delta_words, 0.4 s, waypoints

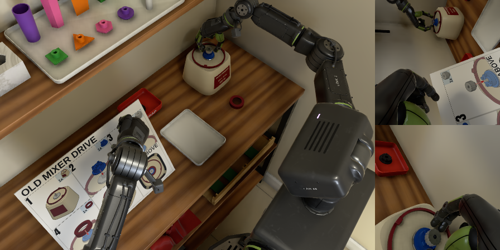R 95 980 982, -1 100 0, -98 -1 18, 33, tips 15 23 124, 23 71 125, 6 71 125, -10 40 65, -22 40 59. L -161 849 515, -58 72 37, -53 0 -85, 30, tips 15 -15 124, 15 -78 126, 7 -43 74, -10 -40 66, -22 -39 60. Base. Camera 1144, 1 84 55, 100 -1 0

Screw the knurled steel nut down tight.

R left 1 ccw 28 open 1t500500500i500500500m500500500r500501500l500500500 L left 1 close 1t500500500i500500500m500500500r500500500l500500499 B500500500
